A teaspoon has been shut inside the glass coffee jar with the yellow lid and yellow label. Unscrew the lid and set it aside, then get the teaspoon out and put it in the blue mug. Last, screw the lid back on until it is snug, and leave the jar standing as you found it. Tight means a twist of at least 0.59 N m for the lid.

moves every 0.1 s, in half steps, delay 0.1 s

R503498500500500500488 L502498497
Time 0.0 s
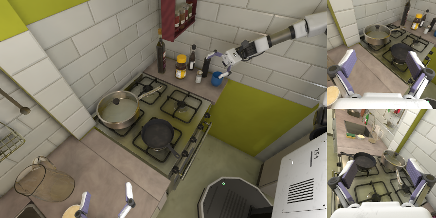C553 R554609392413507451452458577096e665564397 L459610268482522596598498519096e520564166

R501502506500502497500
R501506516496506495500
R497512533493510487500 L503498500
R494520551490516480500
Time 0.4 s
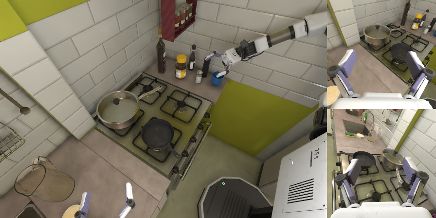C553 R553610394412509453453461579084e665564398 L459610268482522596598498519096e520564165

R490524563488520476500
R490526566488522476500
R490528566488524476500
R490528566488524476500
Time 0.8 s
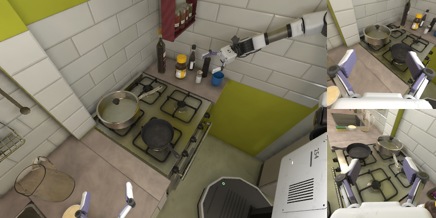C553 R551615407409520464459476588084e663565398 L459610268482522596598498519096e520564166

R490526566489526474500
R490526566491526476500
R490526566491528476500
R490528566493530477500
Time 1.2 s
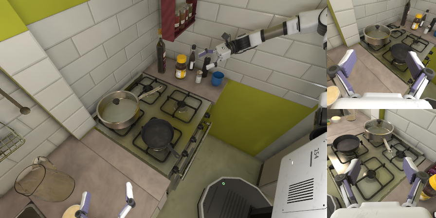C553 R548621421409534478473489596084e658564398 L459610268481522596598498519096e520564166

R490526566491530478500
R491526568493530480500
R491526568495530481500
R491526568496532482500
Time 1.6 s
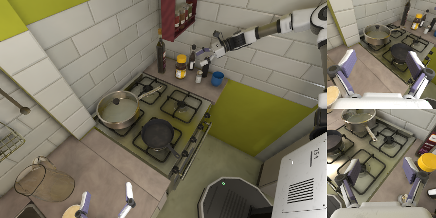C553 R546627436412547494492498600084e650563398 L459610268481522596598498519096e520564165

R491528568496534482500
R491528571495534484500
R491528571498534486500
R491528571498536489500
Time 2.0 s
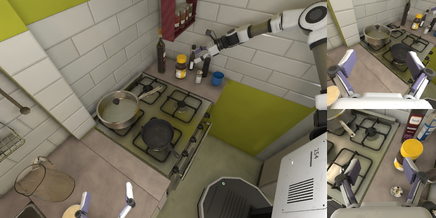C553 R543633450419557511515502599084e641563398 L459610268481522596598498519096e520564165

R491528571500536490500
R491526568500534493500
R492520557502530494500
R496514542502522497500
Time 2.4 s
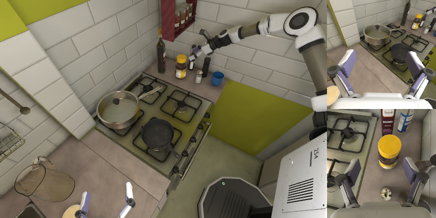C553 R541639465427562529538501592084e630567399 L459610268481522596598498519096e520564165

R499506522503512500500
hold
R503500500500502500500
hold
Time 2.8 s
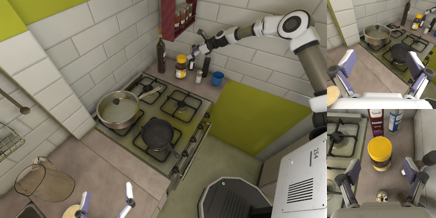C553 R540641470430563535545500589084e626569399 L459610268482522596598498519096e520564165

hold
R493506502
R484516505
R464530511
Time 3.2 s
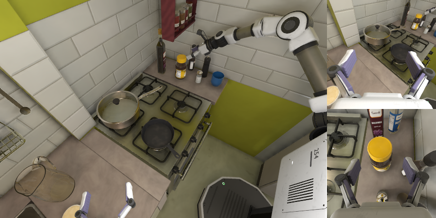C553 R539642470431563535545500589084e624570399 L459610268482522596598498519096e520564165

R449542517500500500491
R449544521
R457538520
R469526514
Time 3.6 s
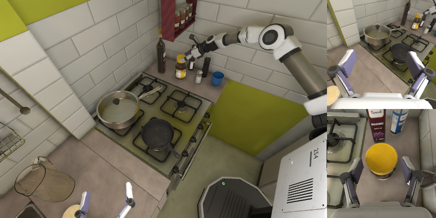C553 R529651474431564535545500589075e612580399 L459610268481522596598498519096e520564165

R481516508
R492506504
hold
hold
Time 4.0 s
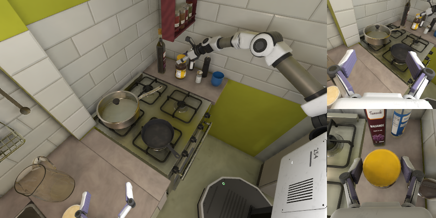C553 R525654476431563535545500589075e607587399 L459610268482522596598498519096e520564165

R504498498502500501460
R504498498502500501460
R504498498500500500460
R503498500500500500490
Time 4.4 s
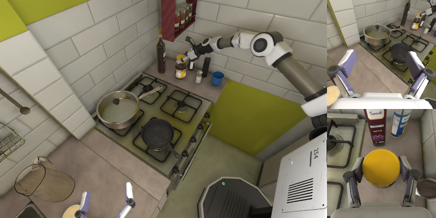C553 R525654476430563535545500589067e607587399 L459610268482522596598498519096e520564165

R503498500500500500490
R503500500500500500490
hold
hold
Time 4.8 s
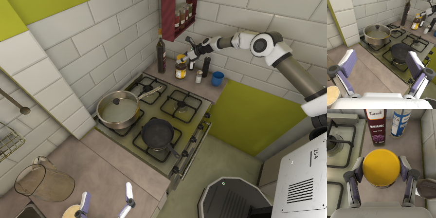C553 R525654476430563535545500589066e607587399 L459610268482522596598498519096e520564165

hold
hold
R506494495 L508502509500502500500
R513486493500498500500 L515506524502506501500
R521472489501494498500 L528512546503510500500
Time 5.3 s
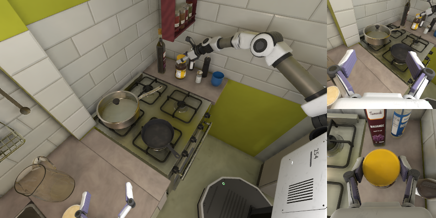C553 R525654476430563535545500589066e607587399 L459610269482522596598498519096e519564166

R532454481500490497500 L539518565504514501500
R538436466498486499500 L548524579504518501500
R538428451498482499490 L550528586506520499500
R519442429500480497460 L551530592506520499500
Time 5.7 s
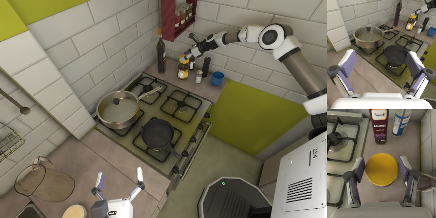C553 R531646472429564531539500592068e614578399 L466614282492520598600498509096e515556183

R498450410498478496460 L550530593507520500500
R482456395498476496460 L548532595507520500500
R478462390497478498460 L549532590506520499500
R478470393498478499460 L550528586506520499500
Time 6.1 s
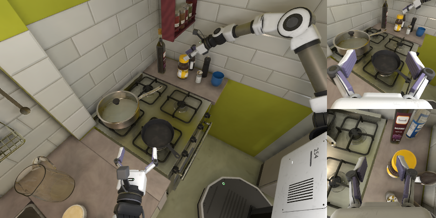C553 R532635456427565520526499597050e622564394 L476621302506516598600497495096e511552213

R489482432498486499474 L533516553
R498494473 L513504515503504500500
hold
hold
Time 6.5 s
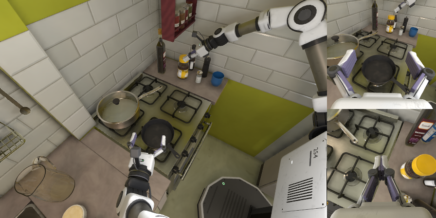C553 R529632442426566513517499599000e623557390 L482625314515514598599497486096e511554231

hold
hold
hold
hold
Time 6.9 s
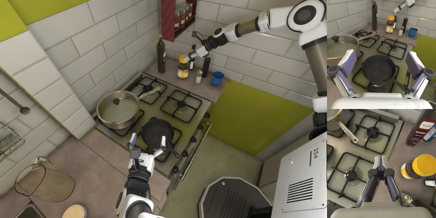C553 R529632442426566512516500599000e622557390 L482625313515514598599497486096e511554231

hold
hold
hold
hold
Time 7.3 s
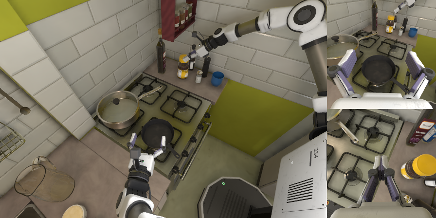C553 R529632442426566512516500599000e622557390 L482625313515514598599497486096e511554231

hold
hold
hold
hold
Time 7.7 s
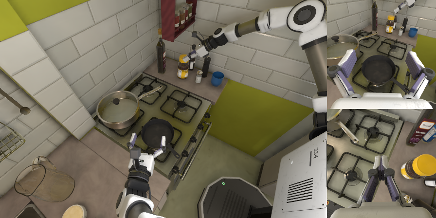C553 R529632442426566512516500599000e622558390 L482625313515514598599497486096e511554231

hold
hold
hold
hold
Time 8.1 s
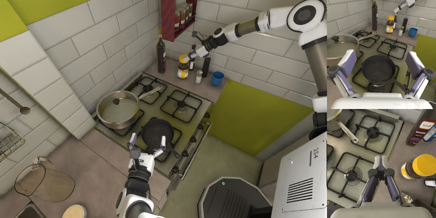C553 R529632442426566512516500599000e622558390 L482625313515514598599497486096e511554231

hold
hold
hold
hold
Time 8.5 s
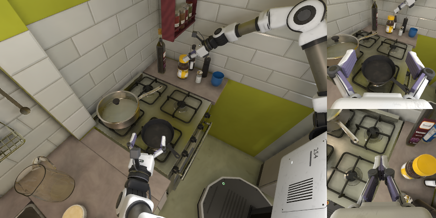C553 R529632442426566512516500599000e622558390 L482625313515514598599497486096e511554231

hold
R505500506500504500540
R510506520500508500540
R520516540502512501540
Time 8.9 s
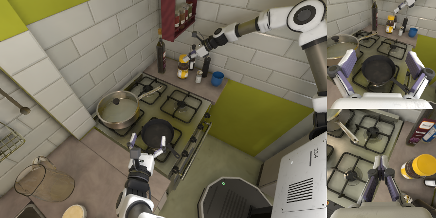C553 R529632442426566513517500599004e622558390 L482625313515514598599497486096e511554231

R528522559502518501540
R535528577500524503540
R537530583500526503532
R537530581502526504500
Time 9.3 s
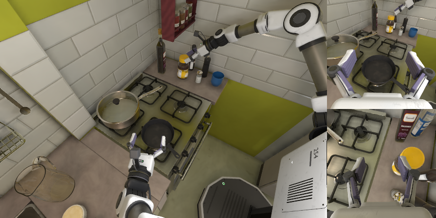C553 R534636454427565522529500596079e624563394 L482625313515514598599497486096e511554231

R532526570502522504500
R522518550502516501500
R515510529502512501500
R509502512
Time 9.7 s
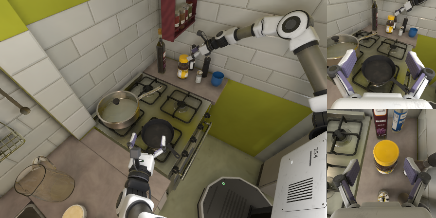C553 R540642469430563533542501591088e625570399 L482625314515514598599497486096e511554231

hold
R500496497
hold
hold
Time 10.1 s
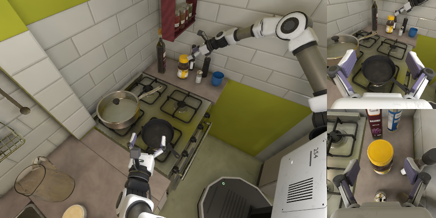C553 R541643471430563535545500589088e625571400 L482625313515514598599497486096e511554231

hold
hold
R502494494
hold
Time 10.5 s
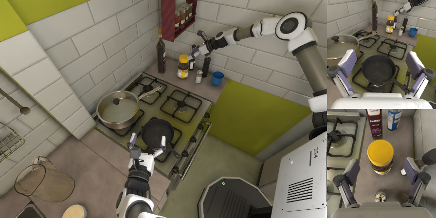C553 R541643471431563535545500589088e625571400 L482625314515514598599497486096e511554231

hold
hold
hold
hold
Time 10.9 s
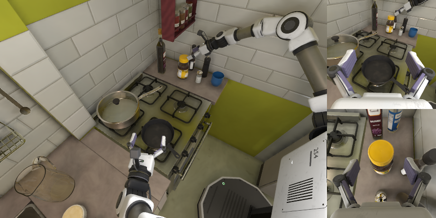C553 R541643471431563535545500589088e625570399 L482625313515514598599497486096e511554231

R497504498
R487514500
R474530508
R463542512500500500489
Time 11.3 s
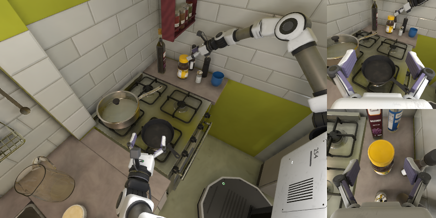C553 R540644471431563535545500589088e623572400 L482625313515514598599497486096e511554231

R461542515
R465532513
R474520511
R484512505
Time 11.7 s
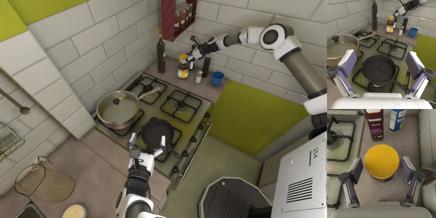C553 R532653475431563534545501589077e613581400 L482625314515514598599497486096e511554231

R493506500
hold
hold
R501496498500500500460
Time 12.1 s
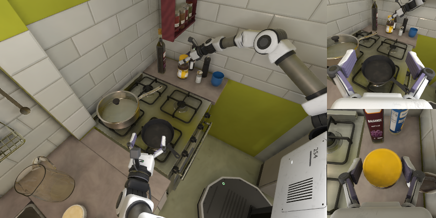C553 R529655476431563535545500589077e610585400 L482625313515514598599497486096e511554231

R501496498500500500460
R502498497502500501460
R502498494502500501460
R501500496500500500490
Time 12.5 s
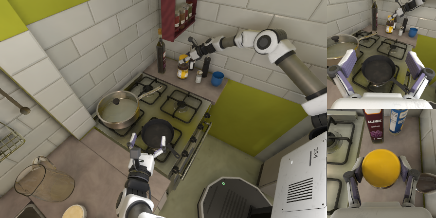C553 R529655476430563535545500589066e610585400 L482625313515514598599497486096e511554231

R502500497500500500490
R502500497500500500490
hold
hold
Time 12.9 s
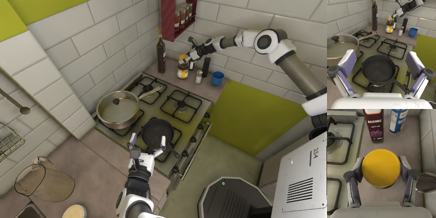C553 R529655476430563535545500589065e610585400 L482625313515514598599497486096e511554231

hold
hold
hold
hold
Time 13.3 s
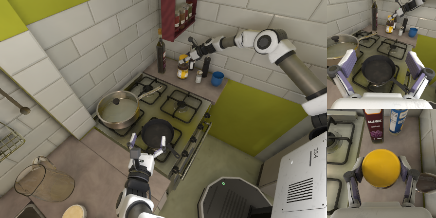C553 R529655476431563535545500589065e610585400 L482625313515514598599497486096e511554231

hold
hold
R505492494 L507502508500502500500
R510484493500498500500 L513506520502504501500
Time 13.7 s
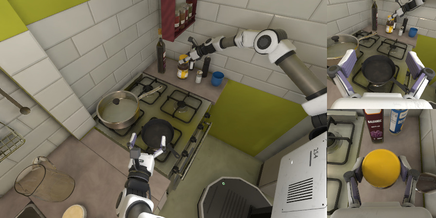C553 R529655476431563535545500589065e610585400 L482625313515514598599497486096e511554231

R517466491500494500500 L524512538503508500500
R522448484501490498500 L533516553506512499500
R524430465500486497500 L542520567506516499500
R518424446500482497500 L545524577507518500500
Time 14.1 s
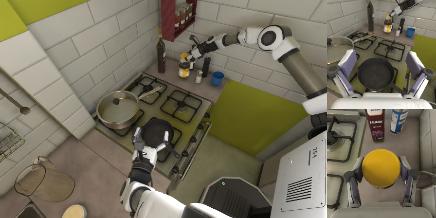C553 R532650474430563532542500591065e614580400 L486628322520512597598497480096e512556241

R502428421498480499500 L545528580507518500500
R486442403498478499500 L545530580507518500500
R477450392500478497500 L543530578507518500500
R475458388500478497500 L543532578506518499500
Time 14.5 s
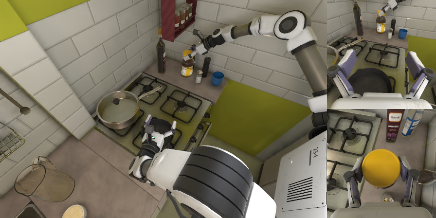C553 R533638460427565522529500596065e621567396 L495633339533508594594498467096e516565262

R475466388498476499500 L541530569506516499500
R476472386500476500500 L538528559506514499500
R475478385500476500500 L527520541506510499500
R474482382500478500500 L517512523
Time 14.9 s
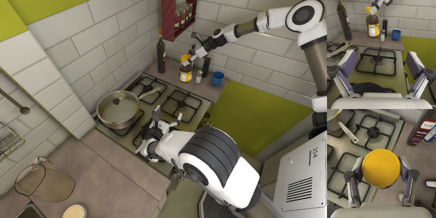C553 R527632438425566511514500599065e621556388 L504640355545505589589499455096e520576276

R476484383499478502500 L505504506503502500500
R477484382499478502500
R475486381499476502500
R476486383499476502500
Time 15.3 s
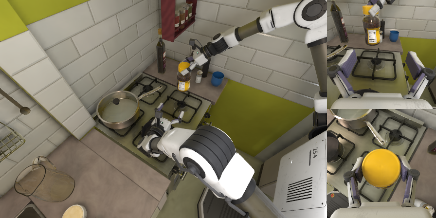C553 R522630415424565500499500600065e617548379 L506642358547503588588500453096e521580279

R476488383499476502500
R474486385500478503500
R477486392499480504500
R481488403498482503500
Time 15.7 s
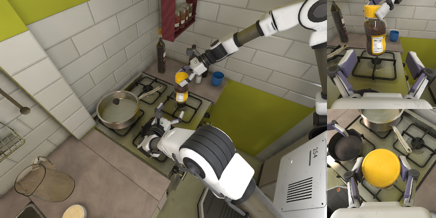C553 R516628392425565488484500599065e610543366 L506642358547503588588500453096e521580279

R485490421499484502500 L502498497
R489490439500486503500
R494490455500490503500
R496492472
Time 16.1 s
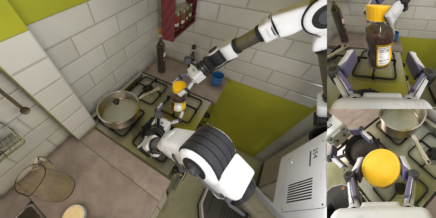C553 R512627376426563479473500596065e604540355 L506642358547503588588500453096e521580279

R499494484
R500494493500498500500
R502494497
hold
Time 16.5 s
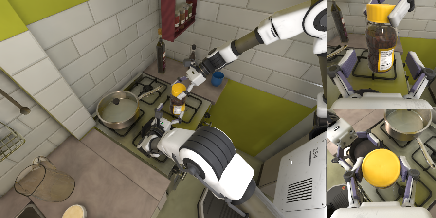C553 R511627372426563477471500596065e602540352 L506642358547503588588500453096e521580279

hold
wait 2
L504496495
L504494495
hold
